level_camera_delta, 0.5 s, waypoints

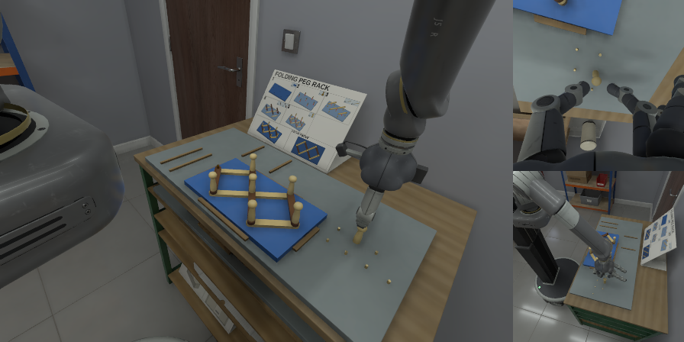R 277 377 416, 4 100 6, 57 -7 82, 30, tips 0 -28 176, 30 124 157, 0 26 178, -30 123 159. Base. Camera 493, 4 56 83, 100 -6 0

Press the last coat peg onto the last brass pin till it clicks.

R504514497500500499501t500500500i500500500m500500500r500502498 B500500500
